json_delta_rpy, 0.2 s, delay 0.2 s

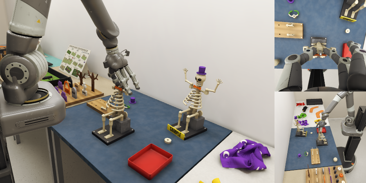R 494 108 278, 26 1 -97, 19 -98 4, 19, tips 0 -23 175, 30 94 176, 0 19 178, -30 103 174. Base. Camera -13 -755 636, 54 76 -37, 82 -56 5

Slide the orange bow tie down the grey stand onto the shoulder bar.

{"arm": {"grip": 0.15, "thumb": {"thumb_x": 0.0, "thumb_y": -4.3, "thumb_z": 0.1}, "middle": {"middle_x": 0.0, "middle_y": 4.5, "middle_z": 0.7}, "ring": {"ring_x": 0.0, "ring_y": -1.0, "ring_z": 1.0}}}
